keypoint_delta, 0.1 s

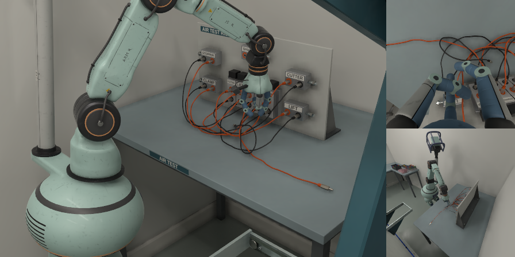R 181 636 1441, -1 99 11, -8 -11 99, 26, tips 0 28 102, 15 8 146, -15 8 146. Base. Camera 778, -2 43 90, 100 4 0

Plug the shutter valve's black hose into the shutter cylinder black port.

R504520501501499502501501493t500500500i500500500m500500500 B500500500
